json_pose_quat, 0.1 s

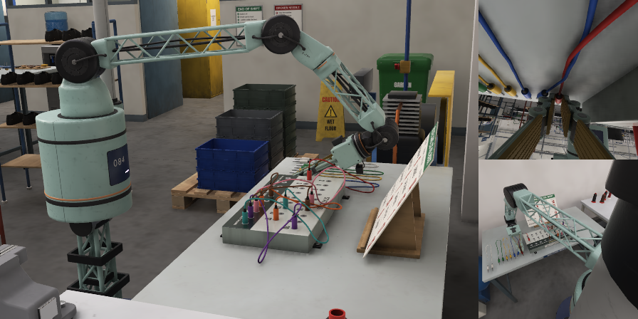R 678 288 25, -87 0 -50, 1 -100 0, 14. Base. Camera 1190 -1620 633, -35 90 -26, 94 35 -4
{"arm": {"position": [0.678, 0.288, 0.025], "rotation": [0.001, 0.865, 0.004, -0.501], "gripper": 0.014}, "base": [0.000, 0.000, 0.000]}

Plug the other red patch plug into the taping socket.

{"arm": {"position": [0.677, 0.287, 0.040], "rotation": [-0.002, 0.880, 0.000, -0.474], "gripper": 0.000}}
